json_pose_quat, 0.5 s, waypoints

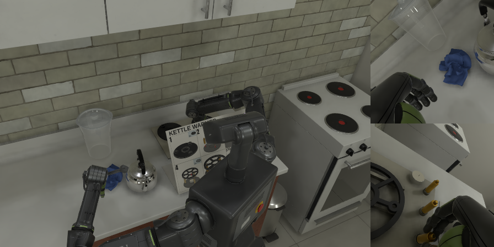R 425 -435 53, -1 0 -100, -62 -78 0, 8, tips 15 32 124, 24 58 125, 6 52 125, -10 40 65, -21 39 59. L 492 211 131, -1 0 -100, -92 40 1, 42, tips 15 -18 124, 21 -75 126, 4 -76 125, -13 -76 122, -28 -78 109. Base. Camera -308 676 1206, 49 -60 -63, -75 -66 5
{"right": {"position": [0.425, -0.435, 0.053], "rotation": [0.000, -0.944, 0.329, 0.004], "gripper": 0.008, "thumb": [0.015, 0.032, 0.124], "index": [0.024, 0.058, 0.125], "middle": [0.006, 0.052, 0.125], "ring": [-0.010, 0.040, 0.065], "little": [-0.021, 0.039, 0.059]}, "left": {"position": [0.492, 0.211, 0.131], "rotation": [0.003, 0.546, -0.838, -0.003], "gripper": 0.042, "thumb": [0.015, -0.018, 0.124], "index": [0.021, -0.075, 0.126], "middle": [0.004, -0.076, 0.125], "ring": [-0.013, -0.076, 0.122], "little": [-0.028, -0.078, 0.109]}, "base": [0.000, 0.000, 0.000]}

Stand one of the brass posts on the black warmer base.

{"right": {"position": [0.430, -0.434, 0.087], "rotation": [0.000, -0.948, 0.319, 0.005], "gripper": 0.000, "thumb": [0.016, 0.039, 0.122], "index": [0.022, 0.052, 0.124], "middle": [0.006, 0.048, 0.123], "ring": [-0.010, 0.040, 0.060], "little": [-0.020, 0.039, 0.054]}, "left": {"gripper": 0.043, "little": [-0.028, -0.077, 0.109]}, "base": [0.000, 0.000, -0.001]}
